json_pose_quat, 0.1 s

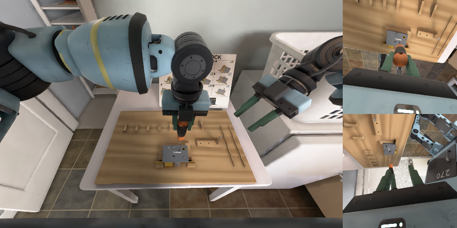R 424 -213 1006, -23 63 -74, -94 -35 0, 46. L 429 -34 972, 0 0 -100, -3 -100 0, 32. Base. Head 0 48. Camera 204 0 1277, 67 0 -74, 0 -100 0
{"right": {"position": [0.424, -0.213, 1.006], "rotation": [0.207, -0.766, 0.533, 0.293], "gripper": 0.046}, "left": {"position": [0.429, -0.034, 0.972], "rotation": [0.000, 1.000, -0.015, 0.002], "gripper": 0.032}, "base": [0.000, 0.000, 0.000], "head": [-0.001, 0.839]}

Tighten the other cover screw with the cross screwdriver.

{"left": {"position": [0.437, -0.026, 0.972], "rotation": [0.002, 0.977, 0.215, 0.002], "gripper": 0.020}, "head": [0.000, 0.838]}
